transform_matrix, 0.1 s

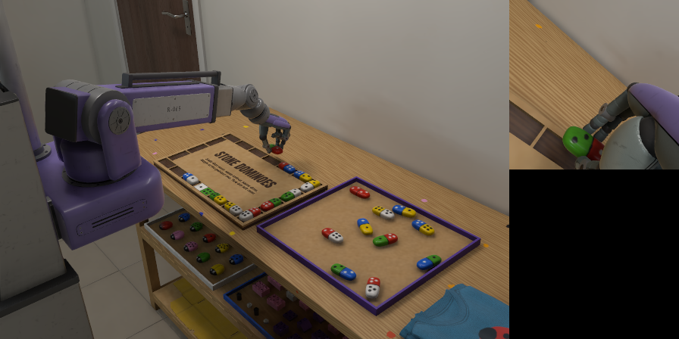R 649 175 71, 0 0 -100, 100 0 0, 24, tips 14 26 122, 23 65 123, 6 66 123, -8 29 64, -17 31 56. Base. Camera -303 -1080 883, 50 72 -49, 80 -60 -6
matrix: -0.004 1.000 0.005 0.649 1.000 0.004 0.000 0.175 0.000 0.005 -1.000 0.071; gripper: 0.024; thumb: 0.014 0.026 0.122; index: 0.023 0.065 0.123; middle: 0.006 0.066 0.123; ring: -0.008 0.029 0.064; little: -0.017 0.031 0.056
base: 0.000 0.000 0.000

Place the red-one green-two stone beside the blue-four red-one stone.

matrix: -0.004 1.000 0.005 0.649 1.000 0.004 0.001 0.175 0.001 0.005 -1.000 0.071; gripper: 0.009; thumb: 0.015 0.038 0.119; index: 0.023 0.058 0.122; middle: 0.006 0.060 0.121; ring: -0.008 0.029 0.063; little: -0.017 0.031 0.058
base: 0.000 0.010 0.000
